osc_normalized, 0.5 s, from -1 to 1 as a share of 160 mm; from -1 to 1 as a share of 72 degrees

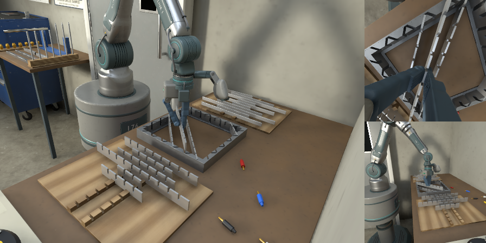R 468 -33 873, 3 -1 -100, 64 77 2, 3. Base. Camera 954 -575 1273, -59 66 -47, 72 69 6

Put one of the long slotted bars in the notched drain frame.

[-0.013, 0.005, -0.042, 0.007, 0.014, -0.003, 1.00, 0.000, 0.000, 0.000]
